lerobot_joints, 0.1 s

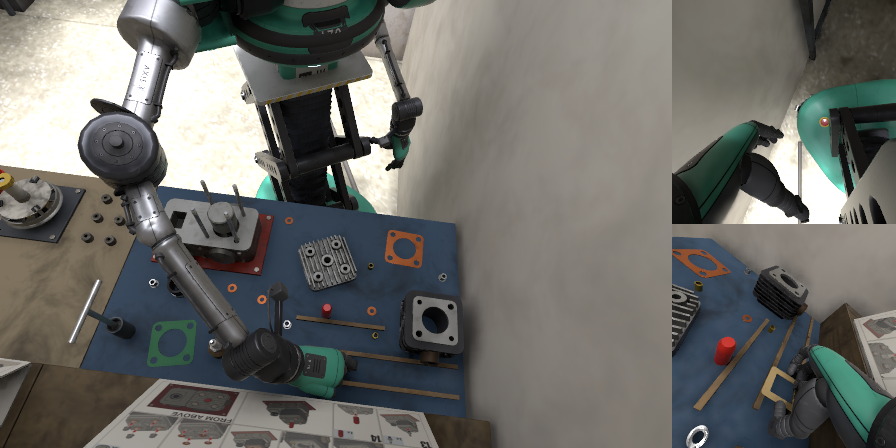R joints 77 38 -96 55 125 -45 -62, 600 -204 785, -4 3 -100, 50 86 1, 25, tips 16 19 107, 16 74 108, 6 44 71, -10 40 63, -21 39 57. L joints -49 5 0 124 1 -75 34, 73 212 636, -60 -27 -76, -63 -43 65, 96, tips 15 12 123, 21 -106 124, 4 -106 125, -13 -107 122, -28 -104 102. Torso joints 270. Base. Camera 683 -263 1522, -42 24 -87, 40 91 6
{"right_j1.pos": 76.7, "right_j2.pos": 37.6, "right_j3.pos": -95.9, "right_j4.pos": 54.9, "right_j5.pos": 125.0, "right_j6.pos": -45.4, "right_j7.pos": -62.0, "right_grip.pos": 26, "right_thumb_x.pos": 16.4, "right_thumb_y.pos": 18.8, "right_thumb_z.pos": 106.7, "right_index_x.pos": 16.3, "right_index_y.pos": 74.5, "right_index_z.pos": 107.6, "right_middle_x.pos": 6.3, "right_middle_y.pos": 43.6, "right_middle_z.pos": 71.1, "right_ring_x.pos": -10.0, "right_ring_y.pos": 39.9, "right_ring_z.pos": 63.4, "right_little_x.pos": -21.0, "right_little_y.pos": 39.0, "right_little_z.pos": 57.2, "left_j1.pos": -48.5, "left_j2.pos": 4.8, "left_j3.pos": 0.0, "left_j4.pos": 123.6, "left_j5.pos": 0.5, "left_j6.pos": -75.2, "left_j7.pos": 34.1, "left_grip.pos": 100, "left_thumb_x.pos": 15.1, "left_thumb_y.pos": 12.0, "left_thumb_z.pos": 123.1, "left_index_x.pos": 21.1, "left_index_y.pos": -105.7, "left_index_z.pos": 124.2, "left_middle_x.pos": 4.0, "left_middle_y.pos": -106.2, "left_middle_z.pos": 125.3, "left_ring_x.pos": -12.6, "left_ring_y.pos": -106.9, "left_ring_z.pos": 121.5, "left_little_x.pos": -28.1, "left_little_y.pos": -104.4, "left_little_z.pos": 102.2, "t1.pos": 269.9, "forward.pos": 0.0, "left.pos": 0.0, "turn_left.pos": 0.0}

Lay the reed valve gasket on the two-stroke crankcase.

{"right_j1.pos": 76.7, "right_j2.pos": 37.6, "right_j3.pos": -95.9, "right_j4.pos": 54.9, "right_j5.pos": 125.0, "right_j6.pos": -45.4, "right_j7.pos": -62.0, "right_grip.pos": 11, "right_thumb_x.pos": 15.8, "right_thumb_y.pos": 21.9, "right_thumb_z.pos": 105.6, "right_index_x.pos": 17.5, "right_index_y.pos": 69.3, "right_index_z.pos": 106.0, "right_middle_x.pos": 6.3, "right_middle_y.pos": 43.6, "right_middle_z.pos": 68.8, "right_ring_x.pos": -10.0, "right_ring_y.pos": 39.9, "right_ring_z.pos": 60.4, "right_little_x.pos": -20.4, "right_little_y.pos": 40.0, "right_little_z.pos": 55.1, "left_j1.pos": -48.5, "left_j2.pos": 4.8, "left_j3.pos": 0.0, "left_j4.pos": 123.6, "left_j5.pos": 0.5, "left_j6.pos": -75.2, "left_j7.pos": 34.1, "left_grip.pos": 100, "left_thumb_x.pos": 15.1, "left_thumb_y.pos": 12.0, "left_thumb_z.pos": 123.1, "left_index_x.pos": 21.1, "left_index_y.pos": -105.7, "left_index_z.pos": 124.2, "left_middle_x.pos": 4.0, "left_middle_y.pos": -106.2, "left_middle_z.pos": 125.3, "left_ring_x.pos": -12.6, "left_ring_y.pos": -106.9, "left_ring_z.pos": 121.5, "left_little_x.pos": -28.1, "left_little_y.pos": -104.4, "left_little_z.pos": 102.2, "t1.pos": 269.9, "forward.pos": 0.2, "left.pos": 0.0, "turn_left.pos": 0.0}
